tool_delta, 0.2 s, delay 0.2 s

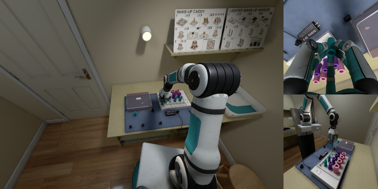R 199 695 523, -1 100 0, -12 0 99, 17, tips 0 -17 146, 16 -5 147, 10 14 146, -9 13 147, -15 -5 147. Base. Camera 868, 0 76 65, 100 0 0

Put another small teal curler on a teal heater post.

R422547499500499500485t500512493i480506488m490486490r512484488l520506487
